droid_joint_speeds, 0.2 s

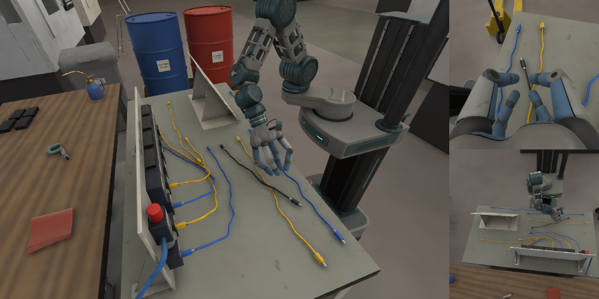R joints 42 -59 26 129 -44 17 63, 403 191 91, -17 64 -75, 82 -33 -47, 33, tips 0 -26 158, 26 0 158, 0 26 157, -26 0 157. Torso joints 583. Base. Camera 693 653 632, -18 -74 -65, -96 28 -6

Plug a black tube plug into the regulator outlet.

[-0.25, 0.00, 0.20, -0.21, 0.00, 0.09, -0.06, 0.79, 0.000, 0.000, 0.000, 0.000, 0.000, 0.000, 0.000, 0.000, 0.000, 0.000, 0.000, 0.000, 0.000, 0.000, 0.000, 0.00]
